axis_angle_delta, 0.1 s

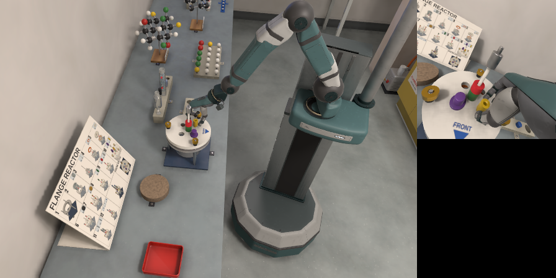R 252 -482 172, 24 -3 -97, 4 -100 3, 16, tips 15 26 124, 15 69 126, 6 44 75. Base. Camera 1177 -126 1173, -64 -20 -74, -36 93 5

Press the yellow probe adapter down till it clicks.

position: 0.0 0.0 0.0; rotation: 0.11 -0.79 0.61 0.3; gripper: 1.6; thumb: 0.0 0.0 0.0; index: 0.0 0.0 0.0; middle: 0.0 0.0 0.0
base: 0.0 0.0 0.0
